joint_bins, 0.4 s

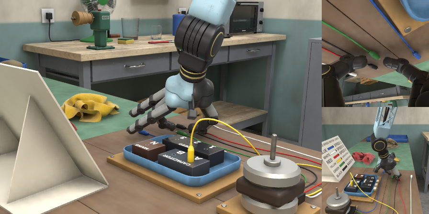R joints 4 65 -6 94 -45 33 60, 698 -225 17, -11 -46 -88, 91 -41 10, 30, tips 0 -28 158, 30 125 157, 0 26 161, -30 125 157. Torso joints 663. Base. Camera 1174 658 333, -41 -88 -25, -91 42 1

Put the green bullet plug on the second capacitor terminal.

127 132 127 125 128 126 129 50 128 128 128 128 128 128 128 128 128 128 128 128 128 128 128 128
